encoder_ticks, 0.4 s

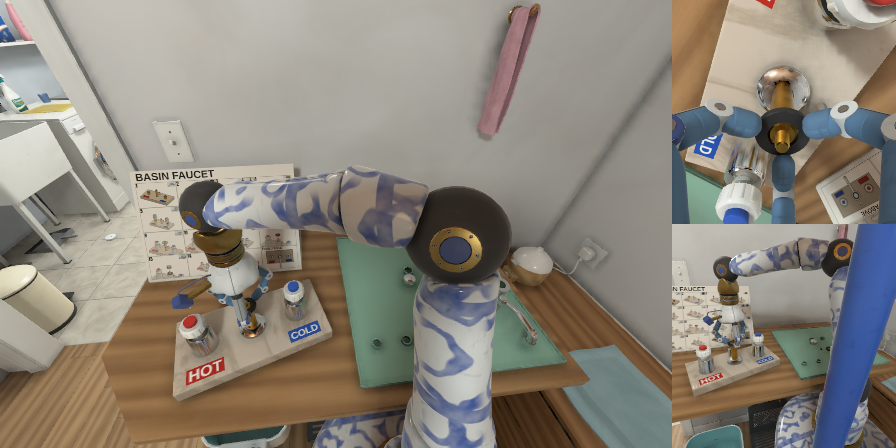R joints 16 22 76 99 -22 76 52, 354 281 109, 0 0 -100, 98 20 0, 33, tips 0 -26 133, 21 11 132, -21 12 132. Torso joints 375. Base. Camera 25 139 571, 77 -11 -62, -14 -99 0
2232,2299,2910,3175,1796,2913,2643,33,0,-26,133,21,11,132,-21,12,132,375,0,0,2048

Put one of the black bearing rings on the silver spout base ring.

2209,2329,2880,3241,1759,2834,2675,19,0,-21,130,14,8,128,-16,8,129,374,0,0,2048
